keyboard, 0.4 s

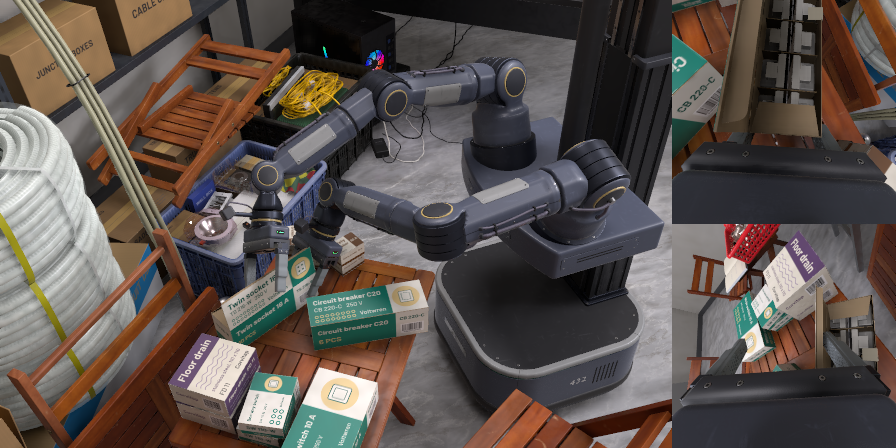R -222 999 954, -6 64 -77, -64 57 52, 110. L -167 1131 1091, -44 80 -40, -67 0 74, 70. Camera 1684, -5 66 75, 100 8 0

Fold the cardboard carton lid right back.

R> d17 f13 s17 i10 q4 j10 L> x10
